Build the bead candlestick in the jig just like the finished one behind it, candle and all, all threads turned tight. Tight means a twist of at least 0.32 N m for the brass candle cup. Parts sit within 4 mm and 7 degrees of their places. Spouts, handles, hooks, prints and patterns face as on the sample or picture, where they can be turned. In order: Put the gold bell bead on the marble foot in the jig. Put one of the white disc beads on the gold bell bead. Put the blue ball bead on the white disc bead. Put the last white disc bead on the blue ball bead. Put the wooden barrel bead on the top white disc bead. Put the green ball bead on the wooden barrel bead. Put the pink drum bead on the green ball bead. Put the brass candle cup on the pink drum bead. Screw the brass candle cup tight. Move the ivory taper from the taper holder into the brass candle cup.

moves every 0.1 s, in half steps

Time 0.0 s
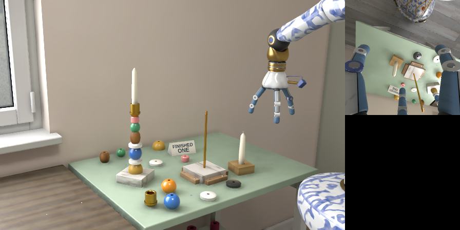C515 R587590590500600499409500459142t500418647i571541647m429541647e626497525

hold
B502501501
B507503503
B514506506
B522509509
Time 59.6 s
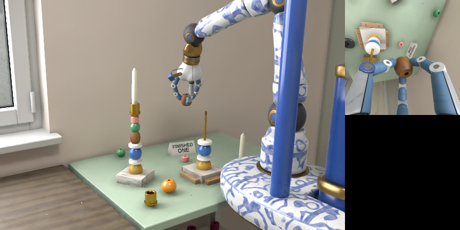C515 R516582615494594533485467593033t500477646i522513646m478513646e581495548

R588484455503530500500
R572496467503524500500
R552504479500516500500e518506453
R527506490499508499500
R510502499
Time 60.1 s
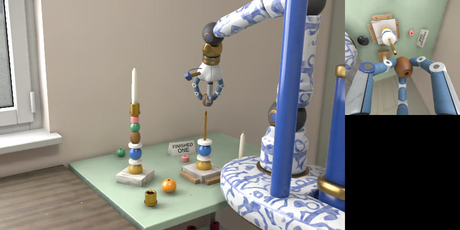C515 R532581607500594535502465594033t500477646i522513646m478513646e589496533

hold
hold
R493508487i484492493
R487516479
R489520483
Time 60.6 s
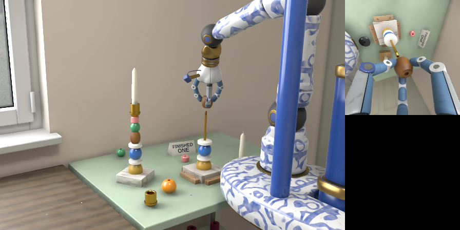C515 R531583605500594535502465594033t500477646i522513646m478513646e589496533

R496522493
R500526500
R500534500499502501500
R500556500
R500578500
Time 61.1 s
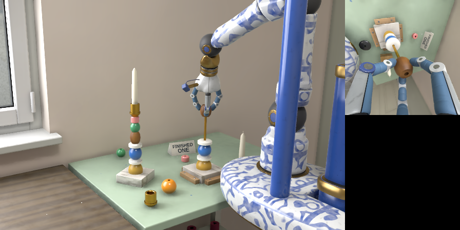C515 R531592604500594535503465594033t500477646i522513646m478513646e586495537

R500590500
R500588500500498500500
R500570500
R500546500
R500522500
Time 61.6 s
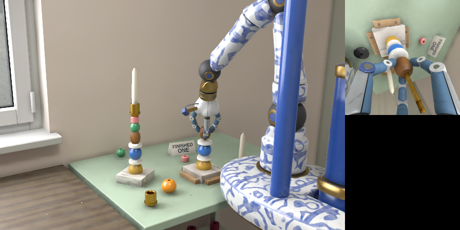C515 R531612604500594535502465594033t500477646i522513646m478513646e579495551

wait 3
Rt500506498i492496497m508496497
Rt500501500i499500500m501500500
Rt500499500i501500500m499500500
R500500500t500498500i501501500m499501500
Ri502501500m499501500
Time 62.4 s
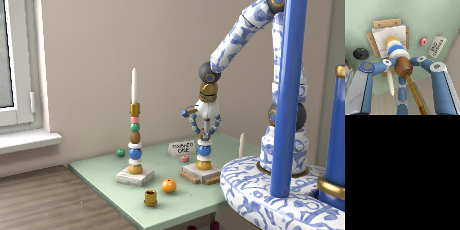C515 R531613604500594535502465594037t500475646i524514646m476514646e578495551

Rt500498500m498501500
Rt500491500i507504500m493504500
Rt500491500i506503500m494503500
Rt500493500m496503500
Ri502501500
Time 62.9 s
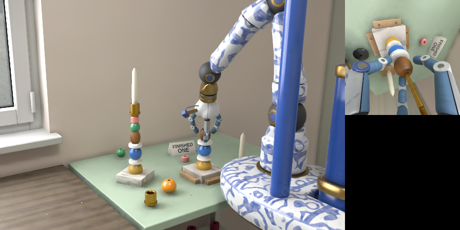C515 R531613604500594535502465594054t500465646i530517647m470517647e578495551

hold
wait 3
R500476500t500501500i499500500m500499500
R497452503
R479438513499496499500
R455438525497492497500
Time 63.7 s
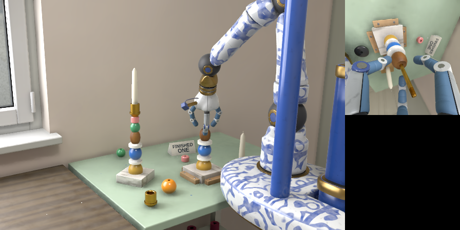C515 R529604605500594535501466594053t500465646i530518647m469517647e581495546

R431450541494488497500
R417464549494484497500
R411474555496482499500
R408478555496482499500
R408486555496480499500
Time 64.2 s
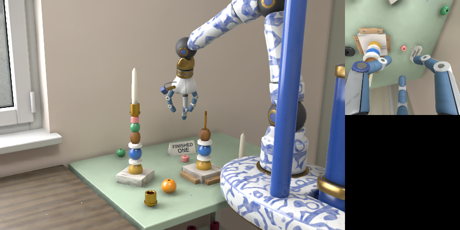C515 R510595617498595530488470595053t500466646i530518647m469517647e572498563

R405498555496480499500
R407514557497480500500
R409528554497480500500
R414540552497478500500
R417550549497478500500
